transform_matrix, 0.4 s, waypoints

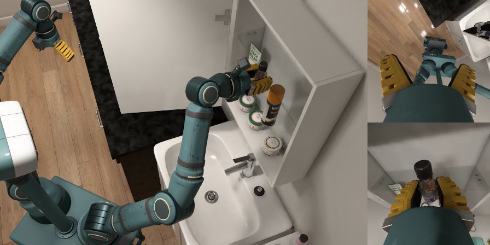R 499 -535 1576, 78 -58 -24, -60 -80 0, 28. L 435 180 1435, 0 0 -100, 0 -100 0, 87. Camera -192 -642 2330, 50 26 -82, 43 -90 -2
right matrix: 0.195 -0.596 0.779 0.499 -0.146 -0.803 -0.578 -0.535 0.970 -0.001 -0.244 1.576; gripper: 0.028
left matrix: 1.000 0.000 0.001 0.435 0.000 -1.000 0.000 0.180 0.001 0.000 -1.000 1.435; gripper: 0.087

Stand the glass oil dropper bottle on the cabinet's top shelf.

right matrix: 0.195 -0.596 0.779 0.532 -0.146 -0.803 -0.578 -0.560 0.970 -0.001 -0.244 1.566; gripper: 0.004
